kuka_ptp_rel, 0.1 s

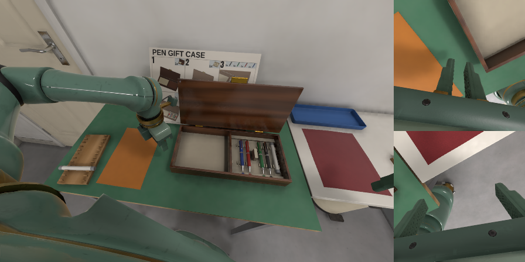R joints 136 73 -132 114 -112 96 -172, 429 -387 153, 0 0 -100, 0 -100 0, 110. L joints 88 65 -92 133 110 -98 71, 361 242 85, -2 -6 -100, -46 -89 7, 17. Torso joints 280. Base. Head 23 52. Camera 159 29 508, 57 24 -79, 39 -92 0

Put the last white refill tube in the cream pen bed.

L: PTP_REL {A1 -1.43, A2 6.14, A3 0.55, A4 1.36, A5 -0.78, A6 1.21, A7 -8.78}
